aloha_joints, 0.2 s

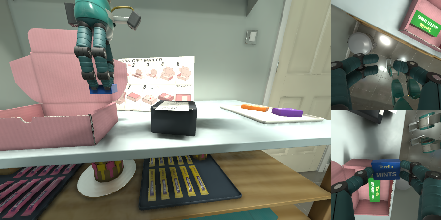R joints 144 53 -97 106 -64 78 92, 454 -46 938, 0 -1 -100, -96 27 0, 49, tips 0 -33 145, 12 34 146, -12 33 146. L joints 150 97 -103 119 -68 83 -40, 454 277 989, 14 -10 -99, 0 -100 10, 24, tips 0 21 130, 12 -20 131, -12 -20 131. Torso joints 363. Base. Head -28 14. Camera 175 -44 935, 86 -46 -24, -47 -88 0
[2.616, 1.689, -1.792, 2.068, -1.184, 1.451, -0.696, 0.19, 0.000, 0.021, 0.130, 0.012, -0.020, 0.131, -0.012, -0.020, 0.131, 2.510, 0.919, -1.697, 1.842, -1.114, 1.368, 1.614, 0.39, 0.000, -0.033, 0.145, 0.012, 0.034, 0.146, -0.012, 0.033, 0.146, 0.363, 0.000, 0.000, 0.000, -0.490, 0.245]

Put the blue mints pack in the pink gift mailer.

[2.619, 1.690, -1.790, 2.068, -1.182, 1.453, -0.695, 0.19, 0.000, 0.020, 0.129, 0.012, -0.020, 0.131, -0.012, -0.020, 0.131, 2.499, 0.806, -1.713, 1.711, -1.109, 1.347, 1.693, 0.27, 0.000, -0.015, 0.140, 0.012, 0.019, 0.143, -0.012, 0.020, 0.143, 0.363, 0.000, 0.000, 0.000, -0.490, 0.245]
